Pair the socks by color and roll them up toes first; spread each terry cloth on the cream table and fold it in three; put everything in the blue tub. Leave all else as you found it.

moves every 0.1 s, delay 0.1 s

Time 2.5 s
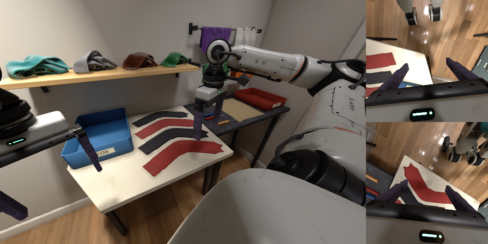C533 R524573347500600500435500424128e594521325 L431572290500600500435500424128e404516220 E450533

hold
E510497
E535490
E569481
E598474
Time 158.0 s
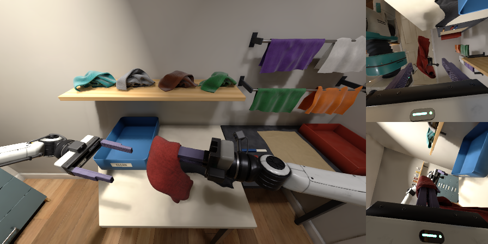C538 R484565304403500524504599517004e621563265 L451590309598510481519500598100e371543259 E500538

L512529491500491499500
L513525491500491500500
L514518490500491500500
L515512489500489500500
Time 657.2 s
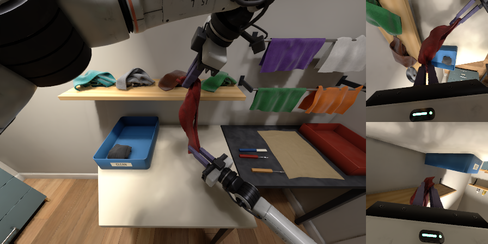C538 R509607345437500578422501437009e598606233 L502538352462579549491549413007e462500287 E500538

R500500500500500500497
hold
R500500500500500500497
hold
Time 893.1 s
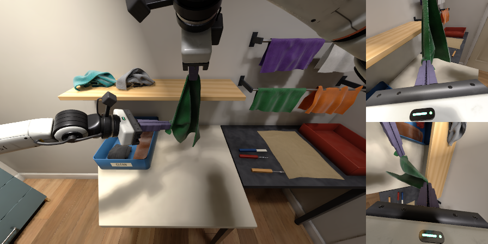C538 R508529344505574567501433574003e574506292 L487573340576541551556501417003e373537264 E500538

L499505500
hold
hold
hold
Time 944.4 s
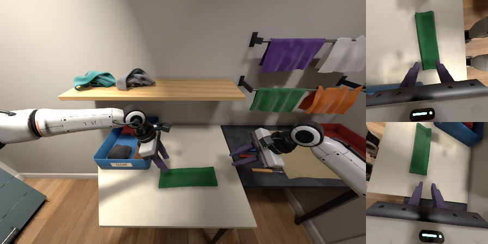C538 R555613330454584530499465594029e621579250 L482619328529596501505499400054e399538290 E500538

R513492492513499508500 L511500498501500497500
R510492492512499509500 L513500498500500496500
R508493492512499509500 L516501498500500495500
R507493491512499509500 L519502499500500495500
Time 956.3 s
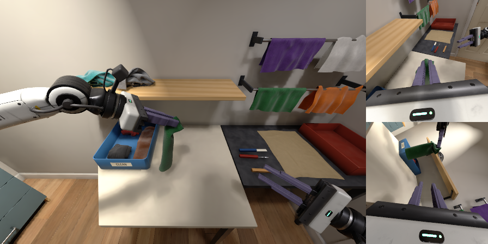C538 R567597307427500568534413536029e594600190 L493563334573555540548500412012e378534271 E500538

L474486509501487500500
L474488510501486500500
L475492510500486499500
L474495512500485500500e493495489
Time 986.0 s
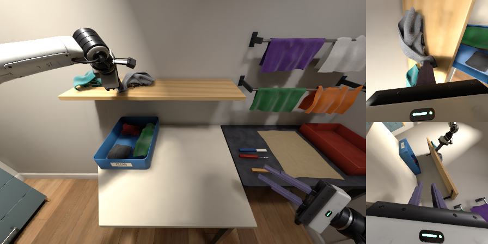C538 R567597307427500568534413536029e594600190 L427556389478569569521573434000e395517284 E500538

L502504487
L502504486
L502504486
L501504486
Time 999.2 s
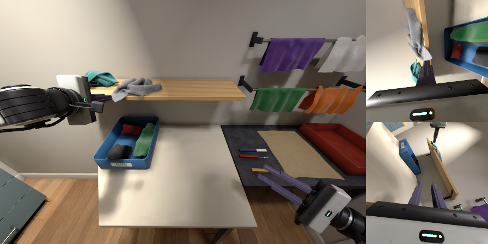C538 R567597307427500568534413536029e594600190 L426554361496539592502592461000e369530254 E500538

hold
L500504500501500500540
L500507500501500500540
L500509500501500500540
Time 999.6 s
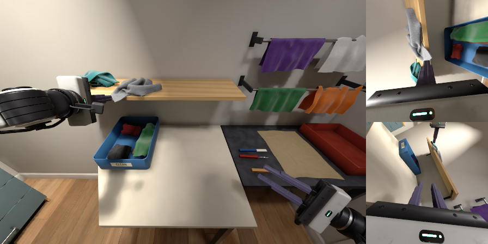C538 R567597307427500568534413536029e594600190 L426555361496539592502592461000e369530254 E500538

L500508501501500500540
L500508501501500501519
L500507500
L501505500
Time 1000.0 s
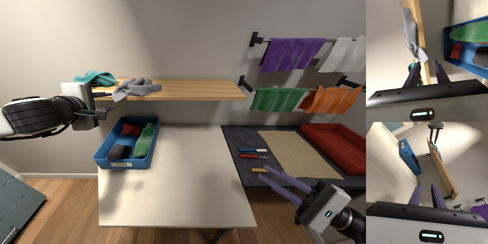C538 R567597307427500568534413536029e594600190 L426559361496537593501593463042e368532254 E500538

L500502500
hold
hold
L501501502
L501503505500500499500
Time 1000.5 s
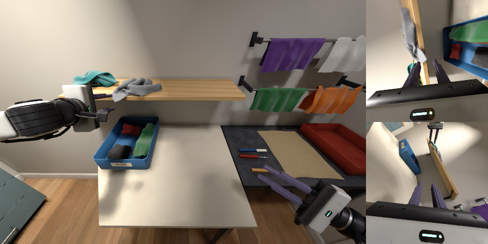C538 R567597307427500568534413536029e594600190 L426560361496537593501593463042e368532255 E500538

L501505509e503497506
L501504511
L502502512
L501501512
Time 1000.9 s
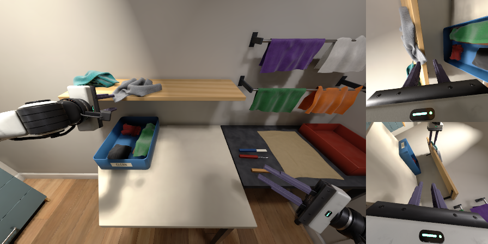C538 R567597307427500568534413536029e594600190 L427561365496537593502593463042e370532257 E500538

L500500513
L500499513
L500499511
L500500507
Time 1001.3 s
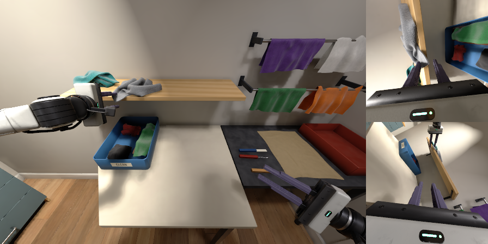C538 R567597307427500568534413536029e594600190 L427562371496537593502593463042e372531261 E500538

L500500503
hold
hold
L500500500500500500492
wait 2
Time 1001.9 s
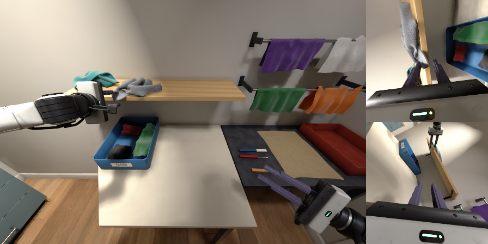C538 R567597307427500568534413536029e594600190 L427562373496537593502593463042e372531262 E500538

hold
L500500500500500500492
hold
L499503500499500500492
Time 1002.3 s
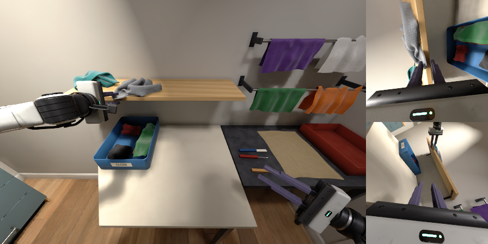C538 R567597307427500568534413536029e594600190 L427561373496537593502593463027e372531262 E500538

hold
hold
hold
L500503500499500499492
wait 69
L499502499
L499501498
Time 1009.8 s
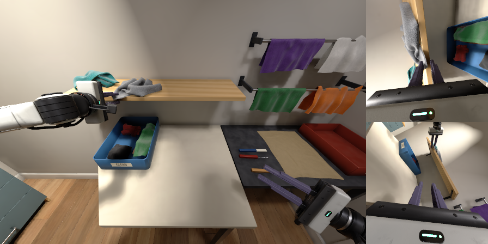C538 R567597307427500568534413536029e594600190 L427561373496536593501593464024e372531262 E500538

L499500497498499499500
L499498496
L499497495
L499495494
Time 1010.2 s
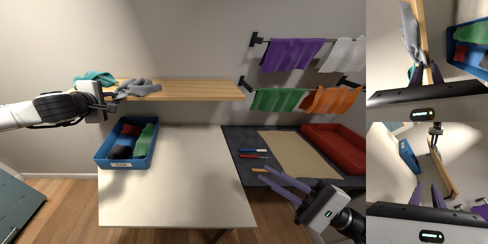C538 R567598307427500568534413536029e594600190 L427561372496537593501593463024e372531261 E500538

L499494493
hold
L499493492499500499500
hold
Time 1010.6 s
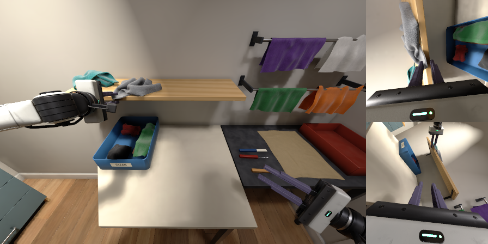C538 R567598307427500568534413536029e594600189 L427561372496538593501593462024e372531261 E500538

L499495493499500499492
L500501500500500499493
hold
L501500500500500500500
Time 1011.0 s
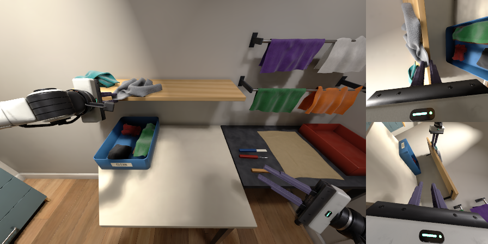C538 R567597307427500568534413536029e594600190 L427559371496538592502592462016e372530260 E500538

hold
L500501500499500500497
hold
L500502501500500500497
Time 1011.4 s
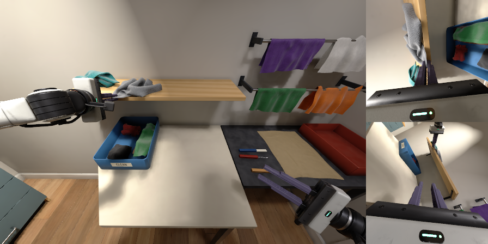C538 R567597307427500568534413536029e594600190 L427559371496538592502592462004e372530261 E500538

hold
hold
L500496500498500500500
L501489499496500500500
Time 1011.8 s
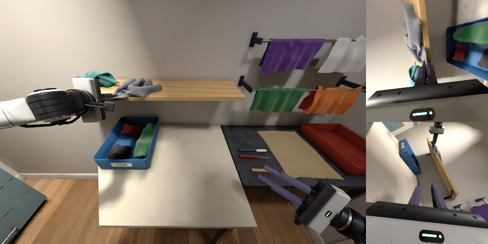C538 R567597307427500568534413536029e594600190 L427559371496538592502593462004e372531261 E500538

L504479499494501500500
L506472498493501500500e505480503
L507472497493501500500
L508473496493501500500
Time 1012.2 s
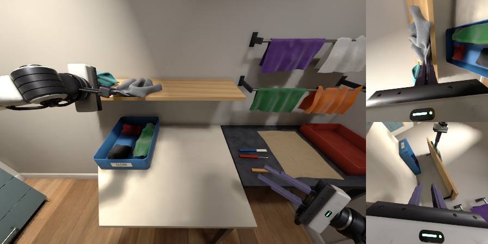C538 R567597307427500568534413536029e594600190 L429550370497545589502589455003e373525261 E500538

L509473496494502500500
L511471497496502500500
L514470497496502500500
L515470496496502500500
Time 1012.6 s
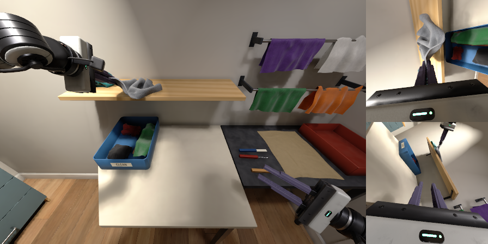C538 R567597307427500568534413536029e594600190 L433538368499553585501585447003e376518264 E500538

L517472496496502500500e513481507
L518474496496503500500e514480506
L519475496497503501500
L520478495497502500500
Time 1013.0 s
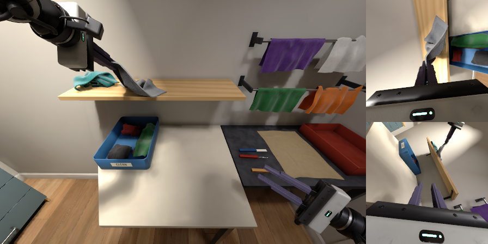C538 R567597307427500568534413536029e594600190 L440526367503558581499582442003e382509267 E500538

L521483494496502500500
L522488493496503499500
L523491491497503498500
L525493489497502497500
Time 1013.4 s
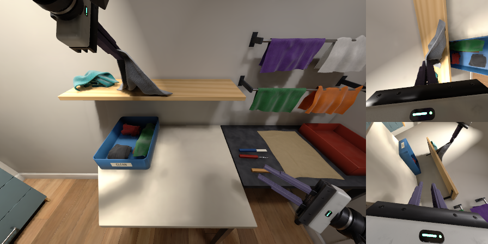C538 R567597307427500568534413536029e594600190 L449518364506562578497578438003e389503271 E500538

L528494487496502496500
L529495485496503496500
L529496484496503497500
L530497483496503496500
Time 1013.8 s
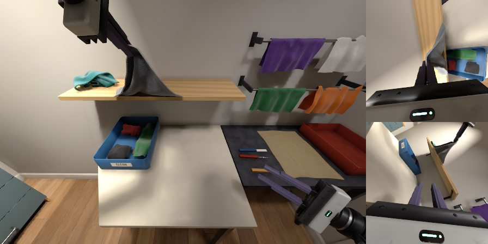C538 R567597307427500568534413536029e594600190 L461515358512566574498575434003e394500273 E500538

L529498485496502496500
L527500486496502497500e512491503
L525505487496502498500
L524511488497501499500
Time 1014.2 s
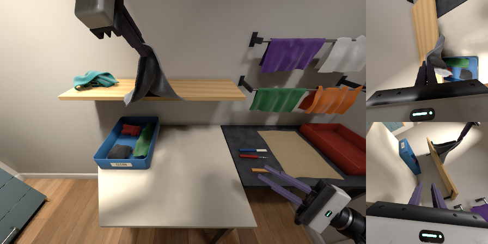C538 R567597307427500568534413536029e594600190 L474514351518569570499571430003e399496275 E500538

L523518490497500500500
L521521491496500500500
L517519492497500500500
L512515494498500500500
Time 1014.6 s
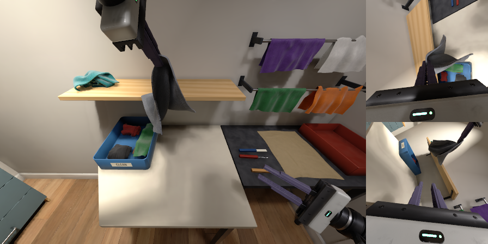C538 R567597307427500568534413536029e594600190 L484521346518572567499568426003e404495278 E500538

L506508497
L502503499
hold
hold
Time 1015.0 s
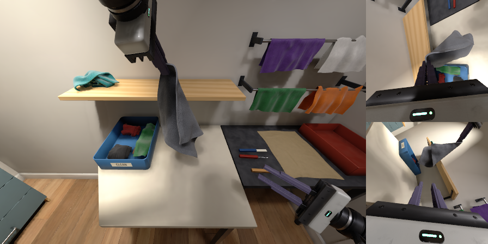C538 R567597307427500568534413536029e594600190 L488525345518573566499567426003e406496279 E500538

hold
hold
hold
hold
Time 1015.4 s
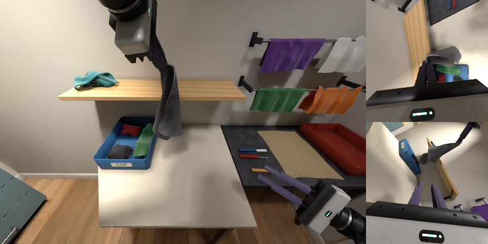C538 R567597307427500568534413536029e594600190 L488525345518573565499567425003e406496279 E500538

hold
hold
hold
hold
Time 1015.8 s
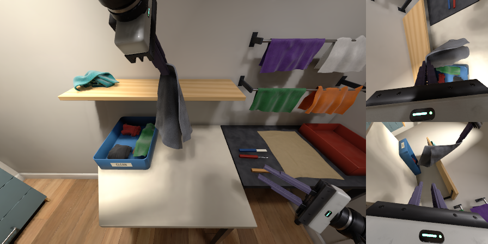C538 R567597307427500568534413536029e594600190 L488525345518573565499567425003e406496279 E500538

hold
hold
hold
hold
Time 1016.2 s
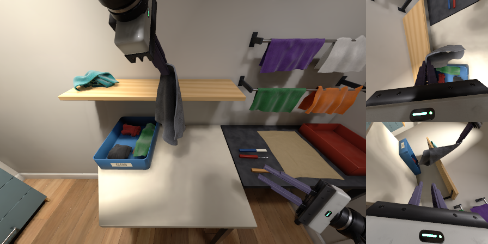C538 R567597307427500568534413536029e594600190 L487525345518573565499567425003e406496279 E500538

hold
hold
hold
hold
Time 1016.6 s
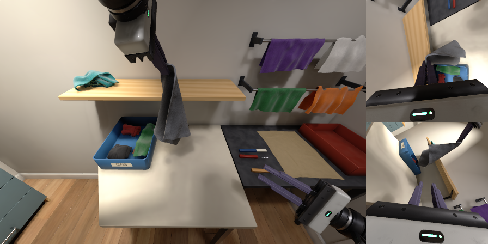C538 R567597307427500568534413536029e594600190 L487525345518573565499567425003e406496279 E500538

hold
hold
hold
hold
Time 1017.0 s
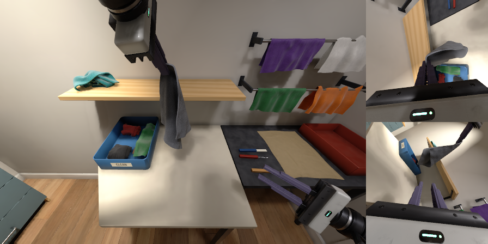C538 R567597307427500568534413536029e594600190 L487525345518573565499567425003e406496279 E500538

hold
hold
hold
hold
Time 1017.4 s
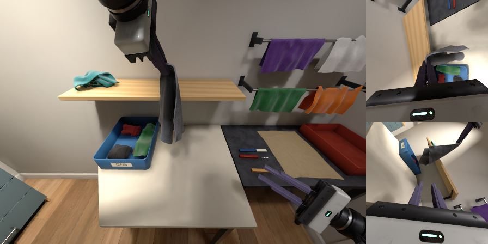C538 R567597307427500568534413536029e594600190 L487525345518573565499567425003e406496279 E500538

hold
hold
hold
hold
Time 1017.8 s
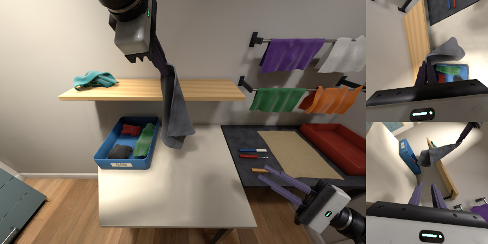C538 R567597307427500568534413536029e594600190 L488525345518573565499567425003e406496279 E500538

hold
hold
hold
hold
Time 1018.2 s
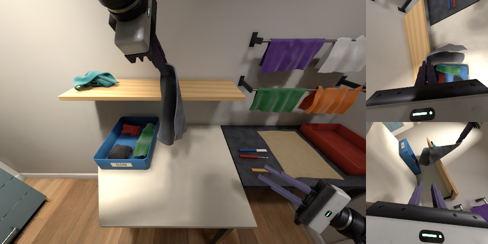C538 R567597307427500568534413536029e594600190 L487525345518573565499567425003e406496279 E500538

hold
hold
hold
hold
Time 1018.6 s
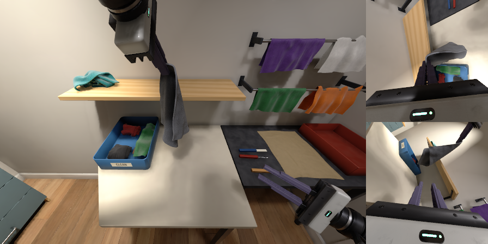C538 R567597307427500568534413536029e594600190 L487525345518573565499567425003e406496279 E500538

hold
hold
hold
hold
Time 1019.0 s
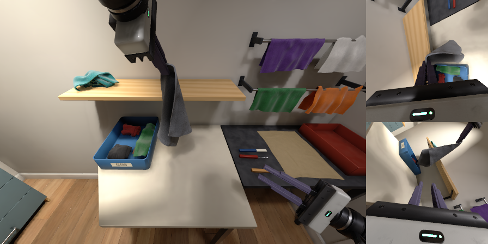C538 R567597307427500568534413536029e594600190 L487525345518573565499567425003e406496279 E500538

hold
hold
hold
hold
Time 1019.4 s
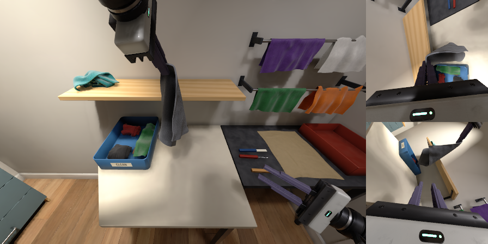C538 R567597307427500568534413536029e594600190 L487525345518573565499567425003e406496279 E500538

hold
hold
hold
hold
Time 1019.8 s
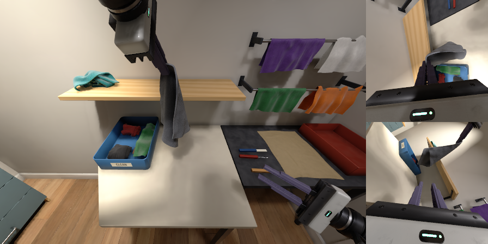C538 R567597307427500568534413536029e594600190 L487525345518573565499567425003e406496279 E500538

hold
hold
hold
hold
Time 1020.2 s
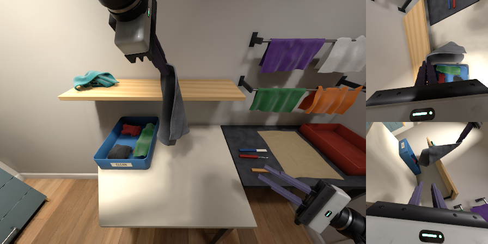C538 R567597307427500568534413536029e594600190 L487525345518573565499567425003e406496279 E500538

hold
hold
hold
hold
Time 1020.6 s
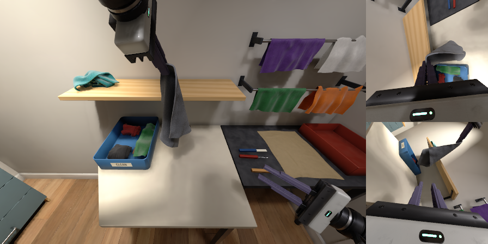C538 R567597307427500568534413536029e594600190 L487525345518573565499567425003e406496279 E500538

hold
hold
hold
hold
